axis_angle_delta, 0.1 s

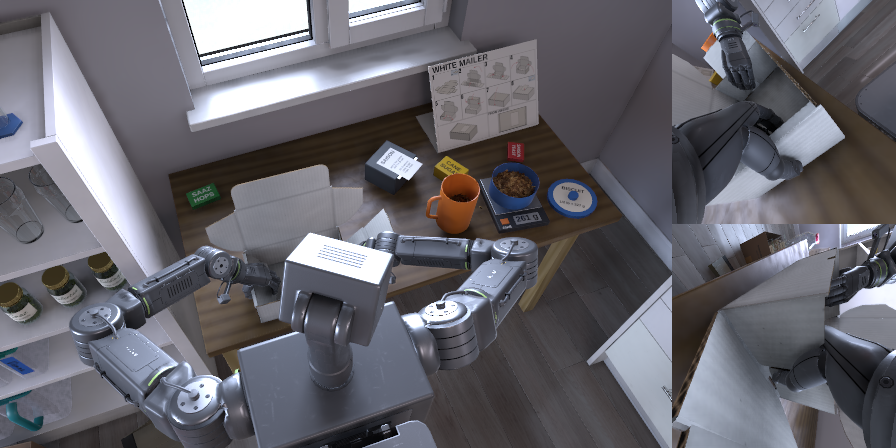R 483 -154 25, 54 -6 -84, 6 100 -4, 0, tips 12 32 104, 17 41 105, 4 42 104, -11 41 103, -24 40 92. L 457 82 39, 0 7 -100, 1 100 7, 47, tips 13 -13 104, 18 -73 105, 3 -74 105, -10 -71 102, -23 -68 92. Base. Camera -223 55 1261, 55 -15 -82, -31 -95 -3

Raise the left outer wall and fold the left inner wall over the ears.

right position: 0.0 -0.1 -0.4; rotation: -0.05 0.91 -0.41 0.5; thumb: 0.9 3.0 -1.5; index: -0.1 -2.0 -1.1; middle: 0.0 -0.4 -0.2; ring: 0.2 -0.5 -0.2; little: 0.0 -0.2 -0.1
left position: 0.0 0.4 -1.1; rotation: 1.00 -0.09 0.00 2.5; gripper: 3.7; thumb: 0.1 -0.8 -0.1; index: 0.0 0.4 0.0; middle: 0.0 0.2 0.0; ring: 0.0 0.1 0.0; little: 0.0 -0.2 0.0
base: 0.0 0.0 0.0
